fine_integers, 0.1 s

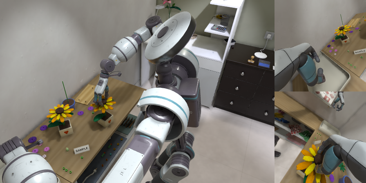R 502 -180 228, -1 0 -100, 22 98 -1, 48, tips 20 21 153, 34 88 155, 9 92 154. L 602 438 353, 0 0 -100, -87 49 0, 14, tips 24 -34 133, 26 -82 135, 9 -54 93. Base. Camera -88 828 1271, 24 -73 -64, -95 -31 0
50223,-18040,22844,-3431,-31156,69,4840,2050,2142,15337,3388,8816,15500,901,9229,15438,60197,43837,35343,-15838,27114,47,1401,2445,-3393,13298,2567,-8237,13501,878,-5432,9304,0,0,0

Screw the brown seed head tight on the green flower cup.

50216,-17988,22776,-3272,-31223,134,3341,2144,2592,15278,3328,8688,15446,905,9181,15377,60215,43898,35267,-15843,27119,50,1404,2446,-3385,13299,2556,-8217,13491,878,-5434,9316,-1,-3,0
